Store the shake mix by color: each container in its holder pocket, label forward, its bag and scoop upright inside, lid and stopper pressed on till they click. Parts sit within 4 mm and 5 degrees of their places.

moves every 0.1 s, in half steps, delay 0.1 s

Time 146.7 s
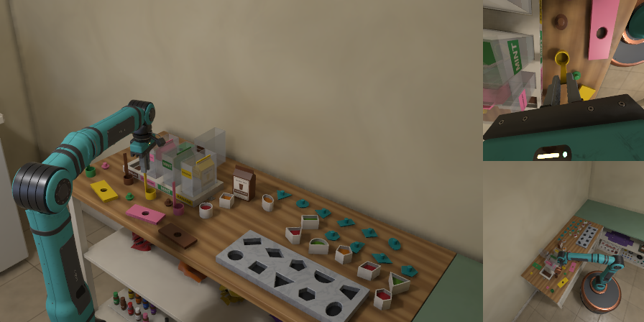C529 R419740657500600500471500404013

R510384499500512500500
R517364498500522500500
R530356501500536500500
R541354500500552500500
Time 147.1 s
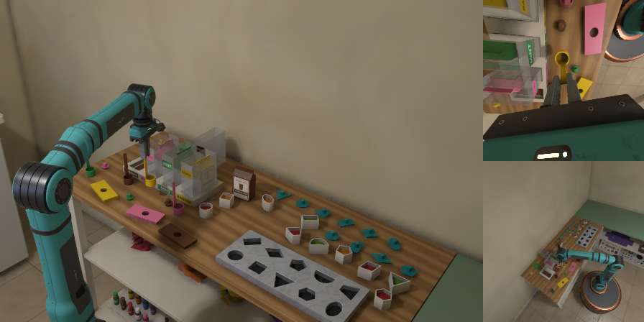C529 R422721657499600500462500407013

R556362502500570500500
R567374503500584500500
R576394504500594500500
R579414506499600497500
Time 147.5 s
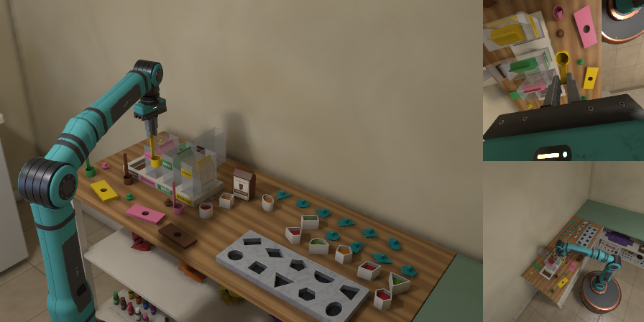C529 R431702658499600500430499429013

R582432505499602497500
R584446506499604497500
R584456506500602500500
R584460506500602500500
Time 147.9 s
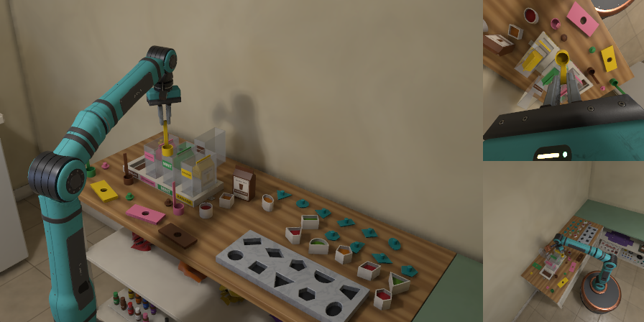C529 R443693660499600500403499476013

R582466505500602500500
R582472505498602499500
R578486505499598497500
R573506505499590497500
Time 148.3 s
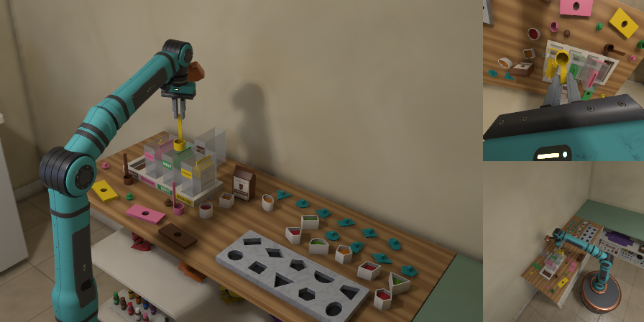C529 R456689661499600500404499529013

R558532503499572497500
R541554500500552500500
R523560499500530500500
R510552499
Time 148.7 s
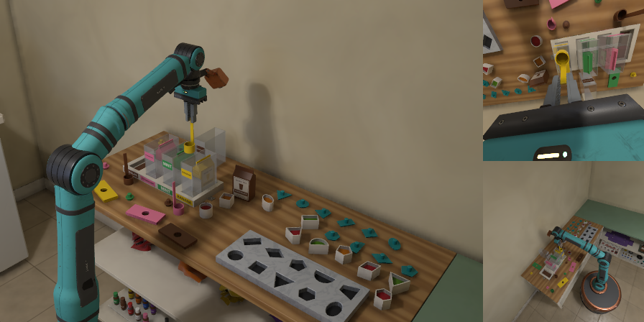C529 R464695662499600500419500558013

R504532497
hold
hold
hold
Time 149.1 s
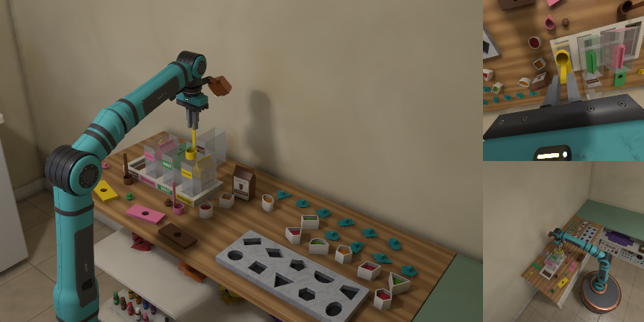C529 R464699662500600500420500560013

hold
R498502499500502500500
R498508499
R498514499
R499520497
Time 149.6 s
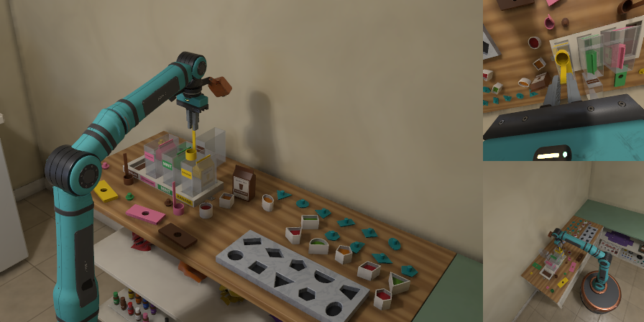C529 R464700662500600500421500561013

R499530497
R499540497
R497554496
R496568495
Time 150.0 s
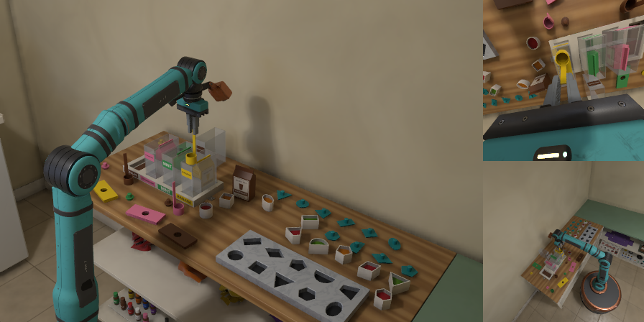C529 R464706662499600500421500561013

R497582494
R495590493
R497596494
R497598496
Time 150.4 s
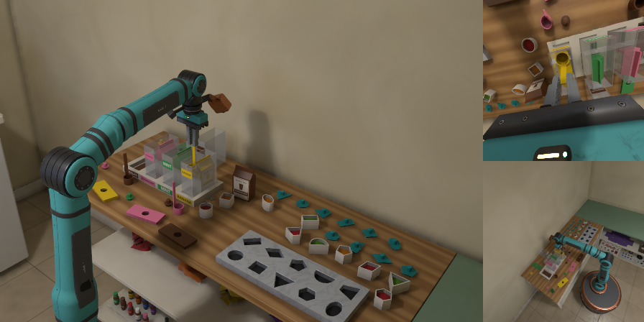C529 R463719662499600500421500561013

R499596497
R499590497
R499572497
R499554497
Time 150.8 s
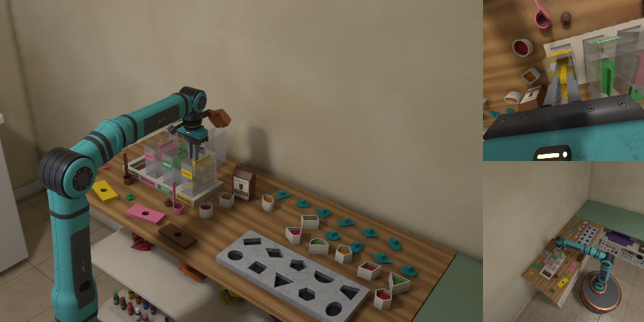C529 R463734662499600500421500561013

R499536497
R499526497
R499514497
hold
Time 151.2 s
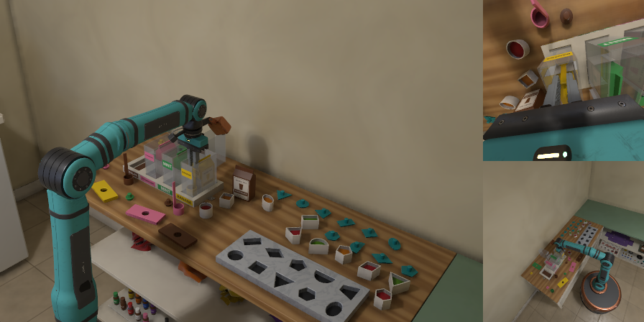C529 R463739662500600500421500561013

hold
hold
hold
R499498497500500500510
R499498497500500500508
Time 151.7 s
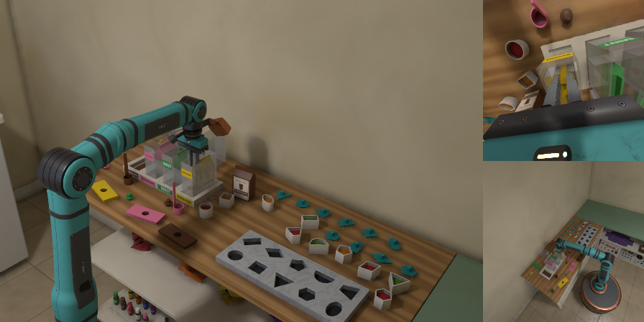C529 R463740662500600500421500561013

hold
hold
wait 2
R499492497
R499480497
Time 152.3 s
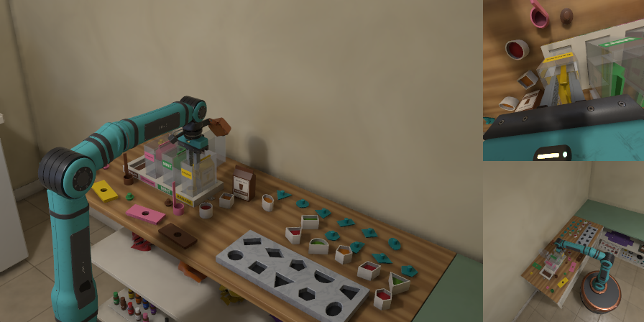C529 R464740662499600500421500561021

R499458497
R499428497
R497408494501490498500
R493398484501476498500
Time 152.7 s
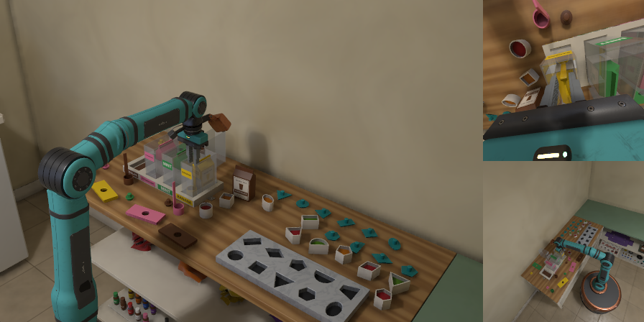C529 R463732662500600500420500561021

R485410473500454500509
R479434460500434500500
R476462452500418500500
R472486448502408501500
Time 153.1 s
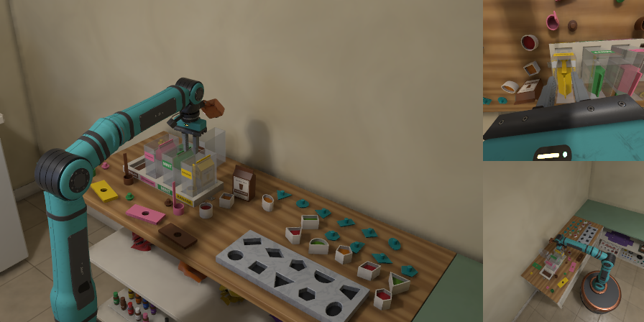C529 R461720657500600500406500535030

R471504445500402500500
R471516445500400500500
R471524445500400500500
R471530445500400500500
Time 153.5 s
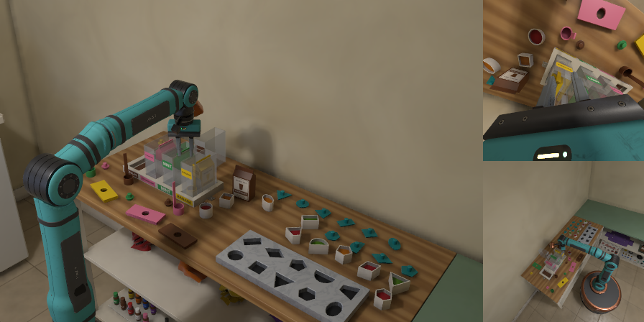C529 R457722650500600500401500484030

R470534444500400500500
R470534444500400500500
R470534447500402500500
R472532448499406502500
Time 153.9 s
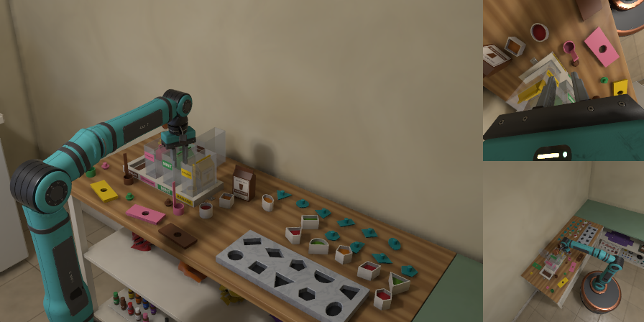C529 R453727641500600500423501437030

R475528454499418502500
R479522463499434502500
R486514476500456500500
hold
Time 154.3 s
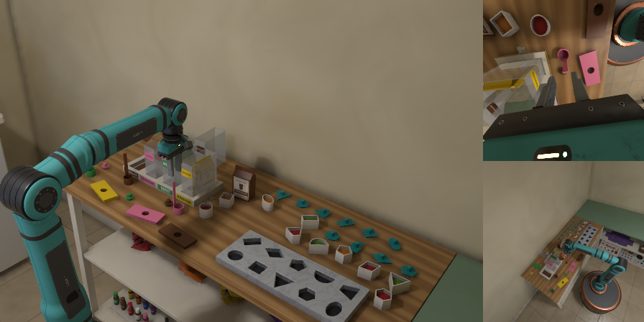C529 R449732635500600500453500412030

hold
hold
R499498497
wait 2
R498506499500506500500
R498518503500510500500
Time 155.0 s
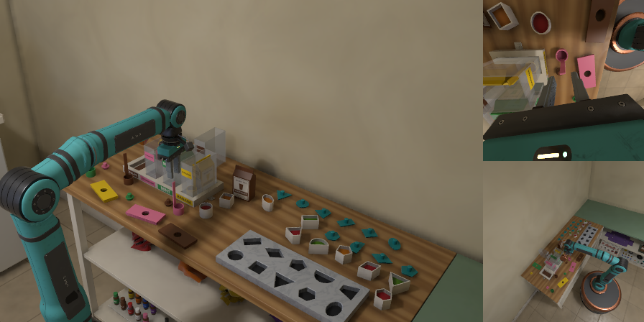C529 R449732635500600500456500410030

R498540503500512500500
R498556503500510500500
R499556502
R498546499
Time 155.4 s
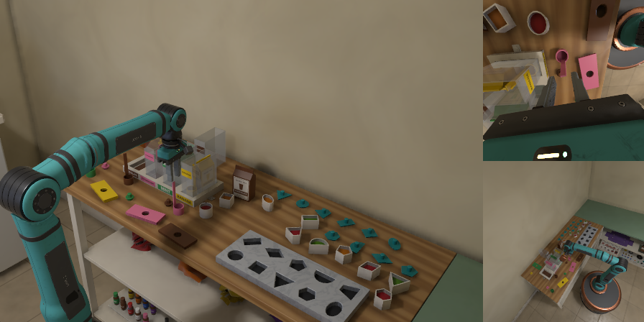C529 R449738636500600500451500413030

R498528499
hold
hold
R499500497500500500495
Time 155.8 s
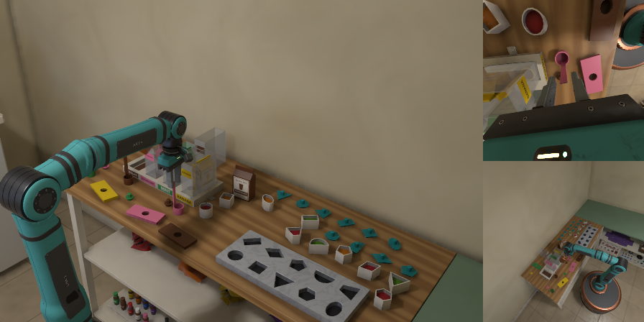C529 R449743636500600500451500413030

hold
R499498497500500500495
hold
R498498499500500500495
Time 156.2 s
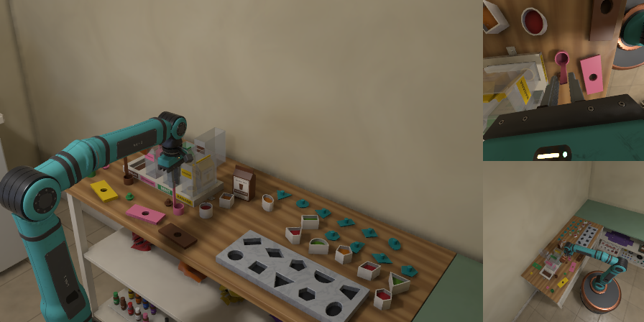C529 R449743636500600500451500413020

hold
R498498499500500500495
hold
hold
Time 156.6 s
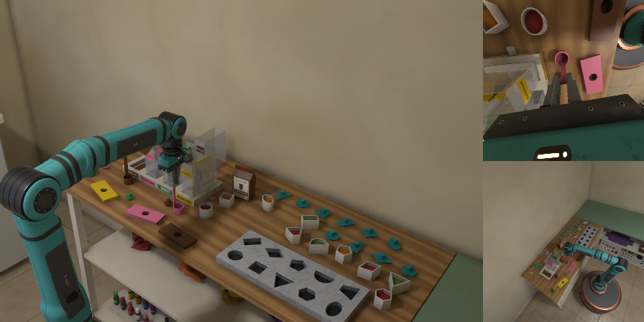C529 R449743636500600500451500413013

hold
R499496497502500501496
hold
R499486497
R498472499
R497442501500502500500
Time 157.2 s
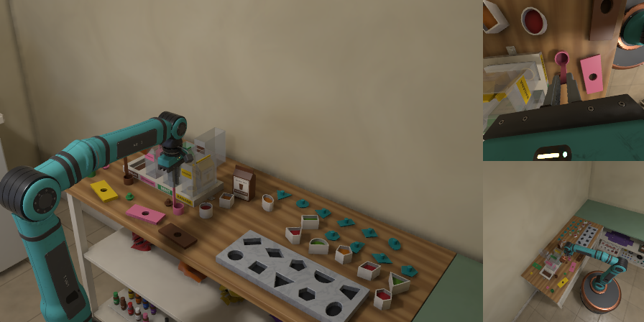C529 R449743636499600500451500413013

R498414503500504500500
R494386510500510500500
R492370518500518500500
R485362531498530499500
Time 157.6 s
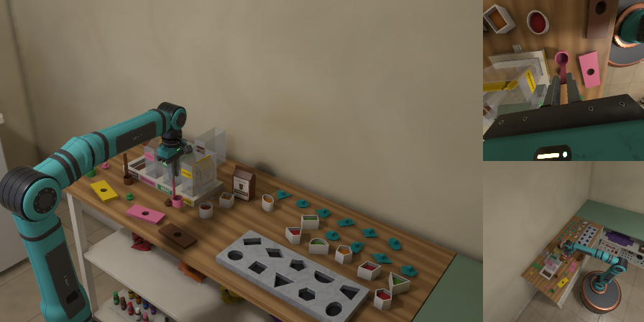C529 R449730637499600500448500414013

R479362546498540499500
R472368562500554500500
R464378576500566500500
R458392591500580500500
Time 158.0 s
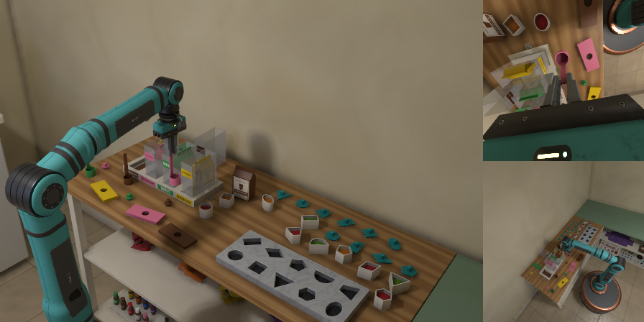C529 R446710644500600500431500427013

R454408602500590500500
R449426611500596500500
R447440615500600500500
R446450616500600500500
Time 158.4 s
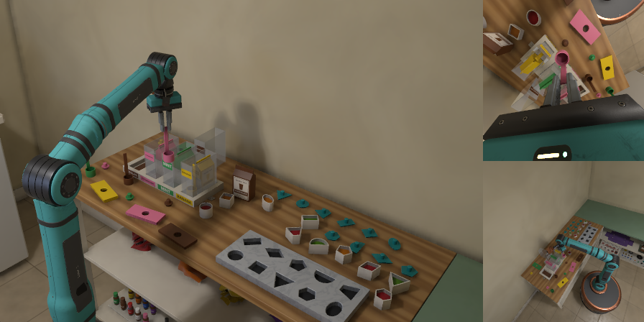C529 R439696659500600500406500466013

R446456616500600500500
R449462616500600500500
R448470613500598500500
R454488602502590501500
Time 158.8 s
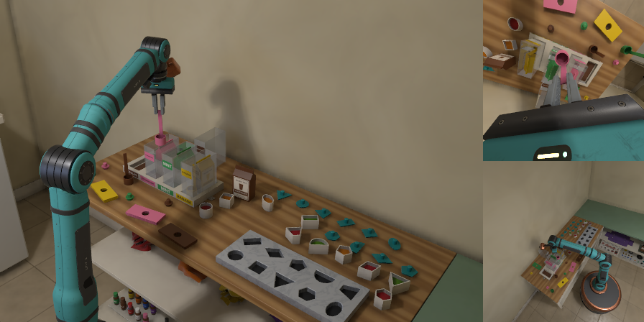C529 R431689677500600499402500518013

R460510588500578500500
R469536563500558500500
R478556543500540500500
R487558523
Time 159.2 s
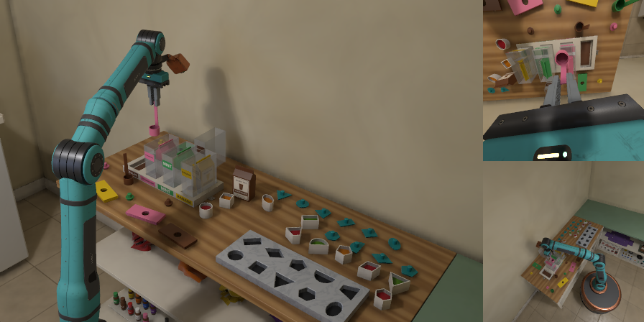C529 R425691690500600499416500555013

R492550509503512499500
R497532501
hold
R499504497500500500500
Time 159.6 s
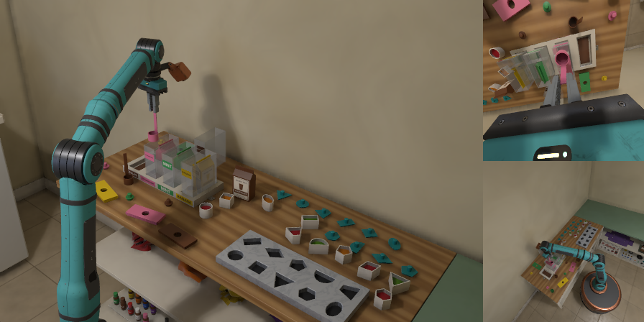C529 R424699692500600500421500561013

R499500497
hold
hold
R499502497
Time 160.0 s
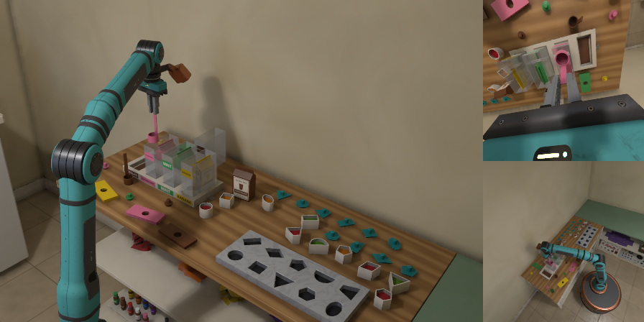C529 R424699693500600500421500561013

R499508497
R499514497
R499520497
R499528497
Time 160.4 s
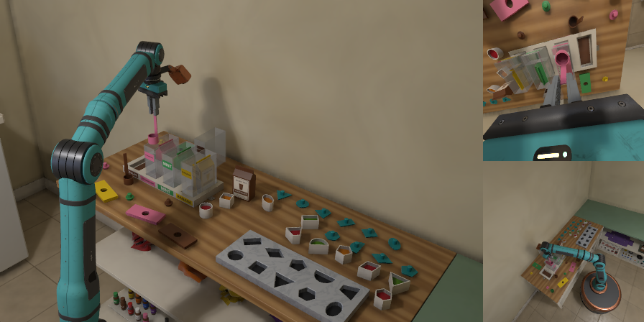C529 R424701693500600500421500561013

R500538496
R500554496
R498568495
R497582494
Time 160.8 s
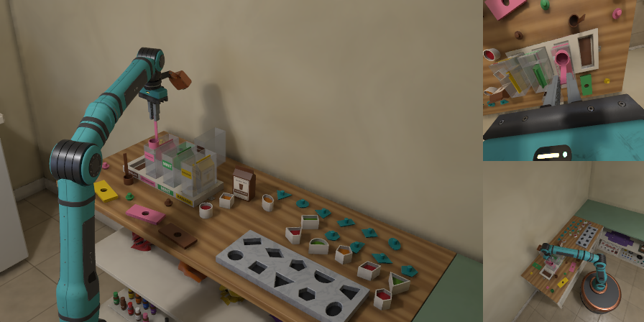C529 R424709692500600500421500561013

R495590493
R497596494
R497596496
R499596497
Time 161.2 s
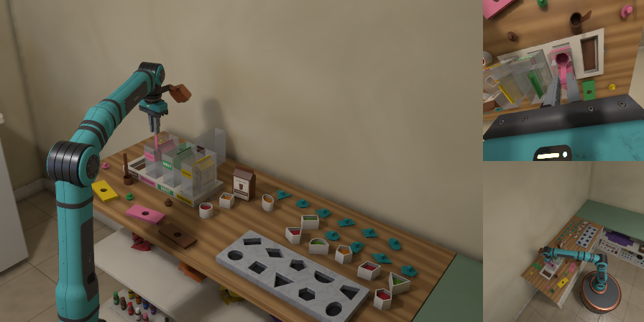C529 R424723692500600500421500561013

R499590497
R499574497
R499554497
R499536497
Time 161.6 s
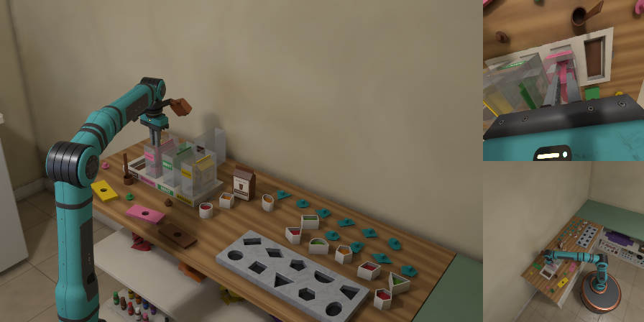C529 R424736692500600500421500561013

R499524497
R499514497
hold
hold
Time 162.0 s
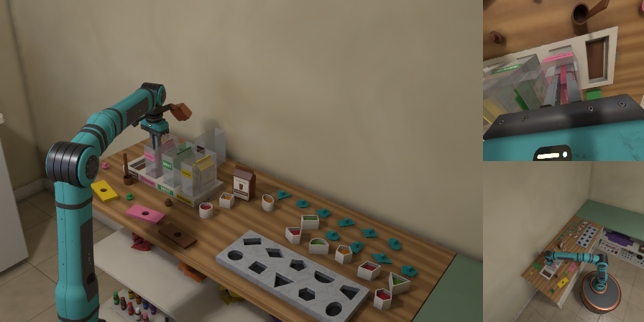C529 R424740692500600500421500561013

hold
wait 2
R499498497500500500510
R499498497500500500508
hold
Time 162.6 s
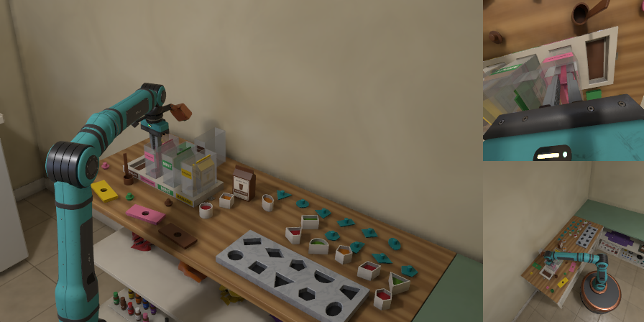C529 R424740692500600500421500561022

hold
R499490497
R499480497
R499456497
R497426496
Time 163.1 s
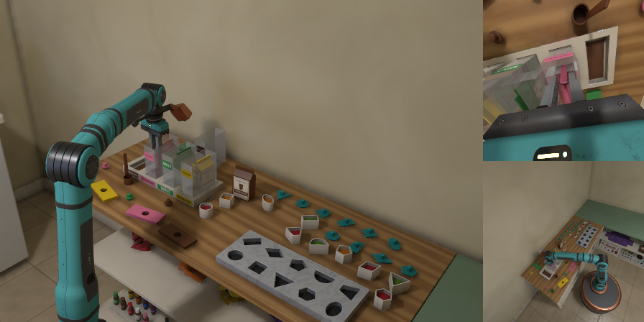C529 R424739692500600500421500561021

R489408499500494500500
R473406499500484500500
R446424502500470500509
R417446504500454500500
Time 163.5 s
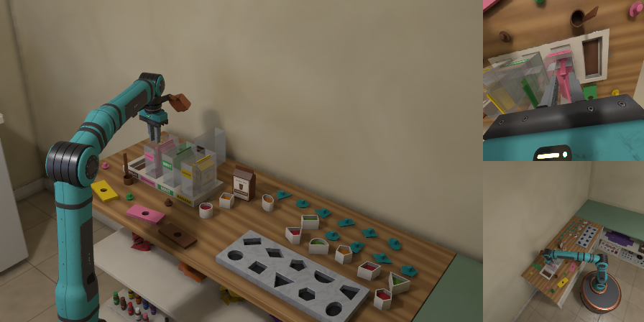C529 R422726692500600500418500557021

R389472506500440500500
R367494508500428500500
R355510508502420501500
R349520507502416501500
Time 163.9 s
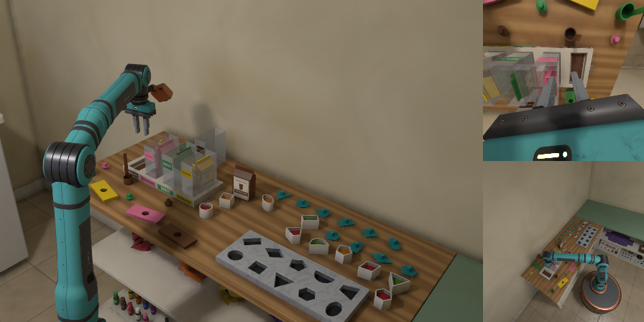C529 R406722694500600500405500530030

R348524509502416501500
R346526508502416501500
R346528509499416502500
R346528509499414502500
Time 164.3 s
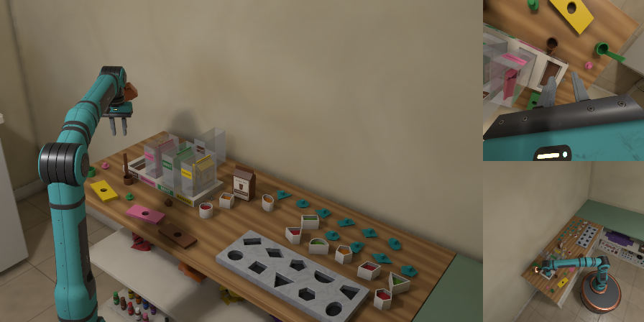C529 R383726695501600500401501486030

R353526509499418502500
R365524507501426503500
R389518506502440501500
R417514504502456501500
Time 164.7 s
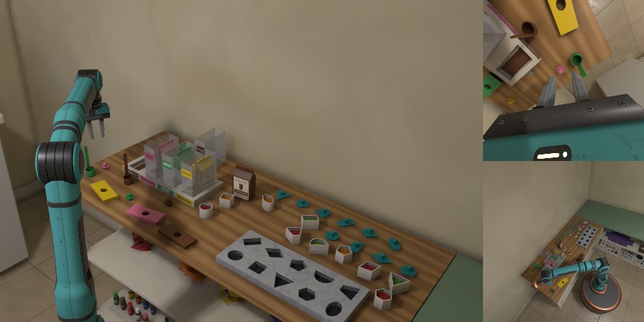C529 R361730696500600500416500446030

R448508503502470501500
R472504500499484502500
hold
hold
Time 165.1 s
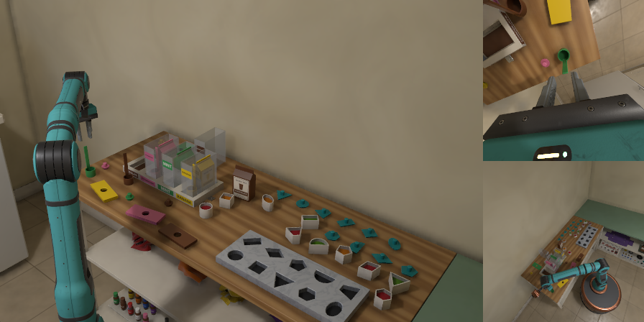C529 R353732697500600500426500433030

hold
hold
R500508496
R497520496
R497540496
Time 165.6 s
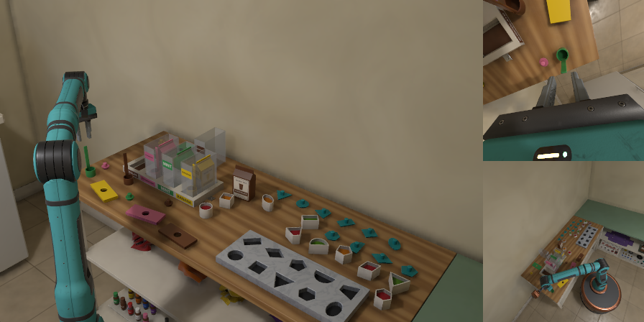C529 R352732697500600500426500433030

R497554496
R499556497
R500546496
R499528497
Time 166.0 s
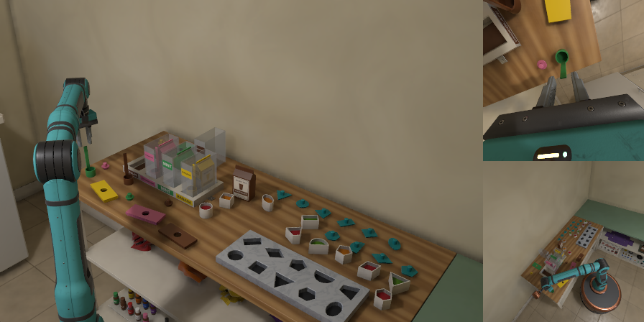C529 R352740697500600500426500433030

hold
hold
R499498497502502501495
hold
